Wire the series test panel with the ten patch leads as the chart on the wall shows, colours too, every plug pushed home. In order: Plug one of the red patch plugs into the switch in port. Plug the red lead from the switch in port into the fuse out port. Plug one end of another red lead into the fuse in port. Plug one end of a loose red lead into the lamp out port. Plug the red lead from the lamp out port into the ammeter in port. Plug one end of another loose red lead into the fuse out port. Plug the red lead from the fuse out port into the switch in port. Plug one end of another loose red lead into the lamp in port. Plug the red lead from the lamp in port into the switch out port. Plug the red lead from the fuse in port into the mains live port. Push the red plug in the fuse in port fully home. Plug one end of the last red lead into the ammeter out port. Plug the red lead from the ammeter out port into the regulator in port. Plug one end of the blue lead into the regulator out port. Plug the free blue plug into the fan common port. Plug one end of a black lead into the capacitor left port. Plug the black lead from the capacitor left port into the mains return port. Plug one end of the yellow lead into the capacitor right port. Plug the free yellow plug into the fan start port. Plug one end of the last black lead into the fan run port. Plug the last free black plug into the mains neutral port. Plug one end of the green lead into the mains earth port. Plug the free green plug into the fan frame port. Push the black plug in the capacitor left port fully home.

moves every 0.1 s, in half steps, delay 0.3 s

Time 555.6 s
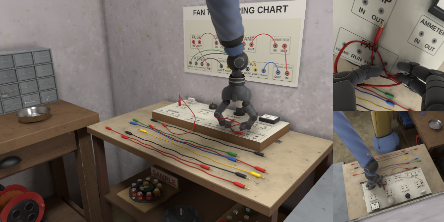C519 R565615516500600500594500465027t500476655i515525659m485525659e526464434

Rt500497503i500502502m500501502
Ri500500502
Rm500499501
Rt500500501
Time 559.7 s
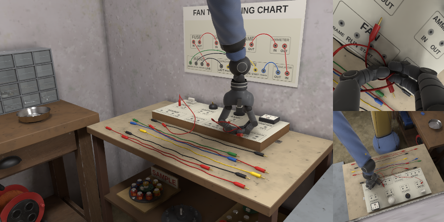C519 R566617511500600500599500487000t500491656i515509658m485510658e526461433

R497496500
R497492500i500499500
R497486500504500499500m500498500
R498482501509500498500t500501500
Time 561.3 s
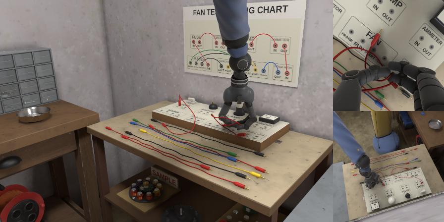C519 R566612512502599512599500484000t500493656i515507658m485507659e530458421

R479500484494530502500t500490502m500509501
R477500485494530502500t500497500m500503500
R474498485494530502500t500499501i500495499m500494499
R474498485494530502500t500506498i500489496m500488496
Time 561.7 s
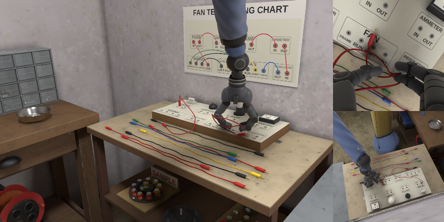C519 R564613509502600508594501466035t500470660i515527660m485528660e530458420

R474498488495528504500t500514493i500482494m500481494
R477500488495526504500t500511494i500488497m500488497
R479500491494522502500t500503497i500495500m500495500
R485500494496516501500t500498502i500499503m500500503
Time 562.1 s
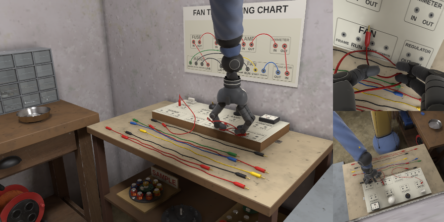C519 R559613506502600504584500445028t500471659i515521658m485522658e531460418

R490498498t500497503
Ri500499502m500499502
Rt500500501i500498501m500498501
Rt500501501i500498501
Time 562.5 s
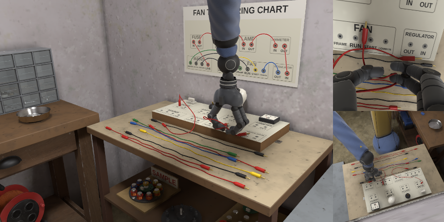C519 R555614504501600500575500433013t500478656i515513657m485514658e531461418

Rm500498501
hold
Ri500499500m500498500
Rt500501501
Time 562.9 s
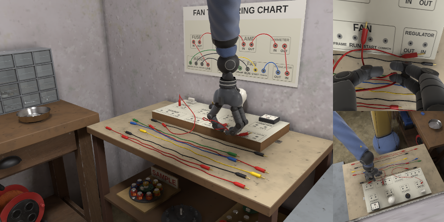C519 R555614504500600500575500434012t500477658i515511659m485512659e531461418

Ri500499501
Rt500501500i500499501m500499500
Rt500501500m500499500
Ri500498500m500498500
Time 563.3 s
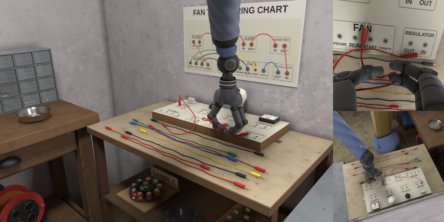C519 R555614504500600500575500434010t500478659i515510659m485511660e531461418

Rt500501500
Rt500501500
Ri500499500m500499500
Rt500501500i500499500m500499500
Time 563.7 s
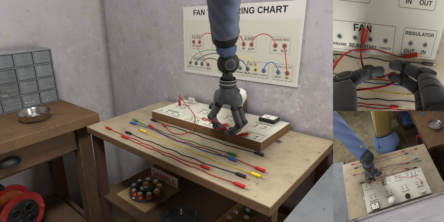C519 R555614504500600500575500434007t500479658i515509660m485509660e531461418

Rt500501500
Ri500499500m500499500
Rt500501500m500499500
Rt500501500i500499500
Rm500499500
Rt500501500i500499500m500499500
Rt500501500
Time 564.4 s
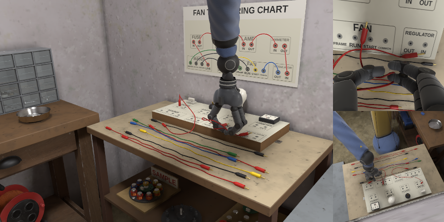C519 R555614504500600500575500434005t500481659i515507660m485508660e531461418

Ri500499500m500499500
Rt500501500m500499500
Ri500499500
Rt500501500m500499500
Rm500499500
Rt500501500i500499500
Rm500499500
hold
Rt500501500m500499500
Ri500499500
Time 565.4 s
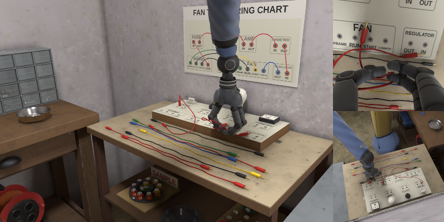C519 R555614504500600500575500434000t500484659i515505660m485506660e531461418

hold
Rm500499500
Rt500501500
hold
hold
Ri500499500m500499499
hold
hold
Rm500499500
hold
hold
hold
Rt500501500
hold
Rm500499500
hold
hold
Ri500499500
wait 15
R497476500501504502500
R498454501504508502500
R501444502508514504500
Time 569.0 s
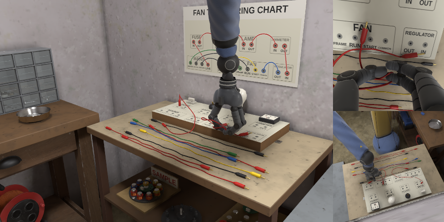C519 R555614504500600500575500434000t500485658i515502660m485504660e531461418

R504446505511520507500
R505454506513526510500
R507460512519532513500
R512464514523540518500
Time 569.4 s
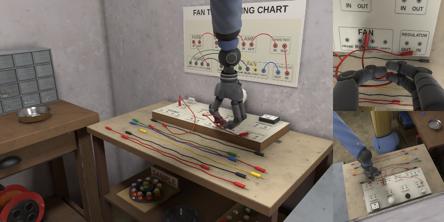C519 R556605505499600505569505428000t500485658i515502660m485504660e533457410

R513468515525548521500
R515472518530556527500
R519472523535562533500e502548415
R521476525537564534500e500550422
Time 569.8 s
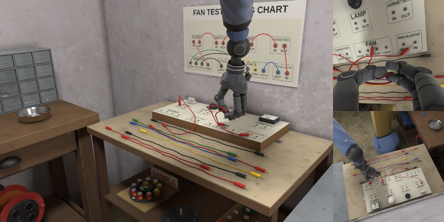C519 R558597508491597520545522414000t500485659i515502660m485504660e535460396

R520480527538564536500e494560421
R522484526536562537500m500499500
R522484526536560537500
R520482527536558537500t500501500
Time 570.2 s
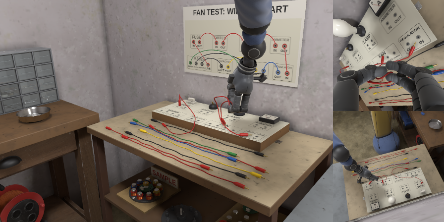C519 R563591515485586549494548413000t500485659i515502660m485504660e535470378

R519482526535556536500
R519480526534552534500
R516480526535550533500
R513480525534550531500
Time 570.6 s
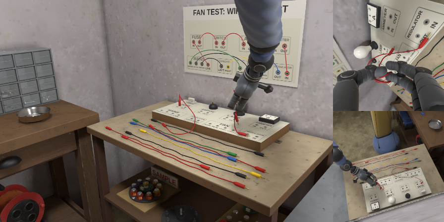C519 R567588521490570571449558436000t500485659i515502660m485503661e533479368

R512480524533548530500
R511478522532544528500e486546493
R510478521530542527500
R510480521530540527500
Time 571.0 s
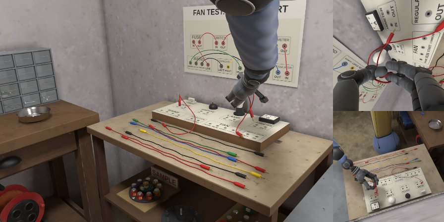C519 R573583528508548587415548481000t500486659i515502660m485503661e528492360

R508482519529538525500
R507486518525532523500
R506490516522526520500
R504494515518522516500
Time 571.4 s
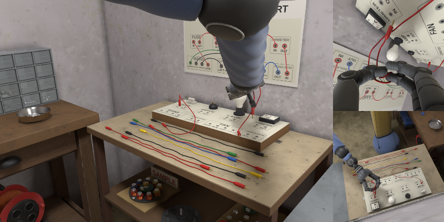C519 R576579532524534591406531513000t500486659i515502660m485503661e527499359

R505498512516518513500
R505504512515514511500
R505506512512510508500
R503508510508506506500
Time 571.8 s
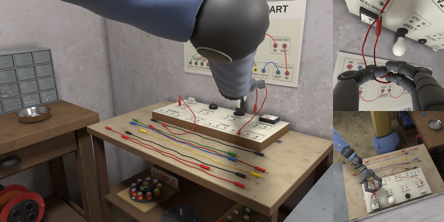C519 R579577536539524589408510538000t500486659i515502660m485503660e524508362

R502508509505504503500
R500502506
hold
hold
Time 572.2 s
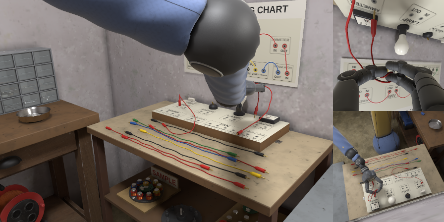C519 R581579538543520588410500544000t500486659i515502660m485503660e522513366

R497496500
hold
hold
hold
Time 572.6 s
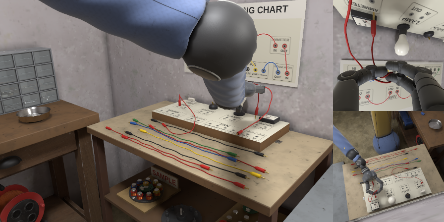C519 R581580539544520588411500545000t500486659i515502660m485503660e522514366

R498496501
hold
hold
hold
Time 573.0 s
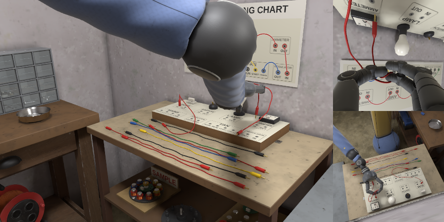C519 R581580539544520588411500545000t500486659i515502660m485503660e522514366

hold
hold
hold
hold
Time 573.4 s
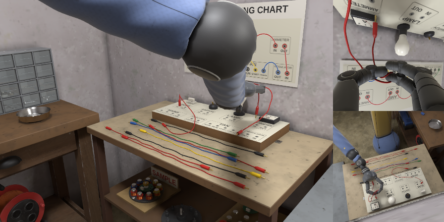C519 R582580539544520588411500545000t500486659i515502660m485503660e522514366

R495496494503500497500
R494498487507500496500
R492500481510500497500
R490504479512500495500e492518499
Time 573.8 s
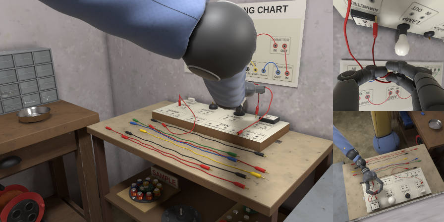C519 R582580539544520588411500545000t500486659i515502660m485503660e522514366

R490508479514500491500
R490510479514500491500
R490514479512500493500
R490512482510500494500
